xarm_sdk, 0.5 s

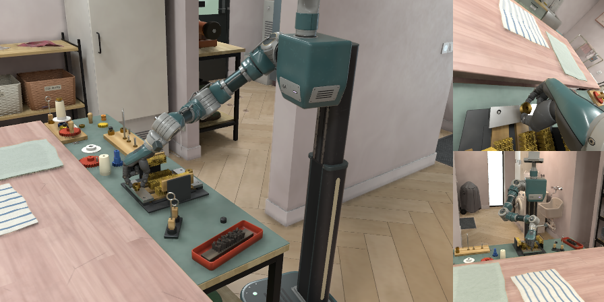R 627 -46 55, 0 2 -100, 94 -34 0, 11, tips 13 28 124, 16 65 125, 6 45 63, -10 43 56, -22 42 51. Camera 838 1241 728, -35 -85 -40, -93 37 2
arm.set_servo_cartesian([627.2, -46.5, 55.2, -179.8, -1.1, 70.3])
arm.set_gripper_position(101)
arm.move_thumb(13.1, 28.5, 124.0)
arm.move_index(15.6, 65.2, 125.1)
arm.move_middle(6.5, 44.7, 62.6)
arm.move_ring(-10.0, 43.1, 55.8)
arm.move_little(-21.7, 41.6, 51.4)

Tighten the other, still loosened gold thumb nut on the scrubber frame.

arm.set_servo_cartesian([627.6, -46.3, 55.6, -179.7, -0.6, 63.9])
arm.set_gripper_position(0)
arm.move_thumb(19.1, 49.5, 116.9)
arm.move_index(18.2, 46.1, 118.4)
arm.move_middle(6.5, 44.7, 62.5)
arm.move_ring(-10.4, 42.6, 56.0)
arm.move_little(-21.1, 41.1, 51.7)
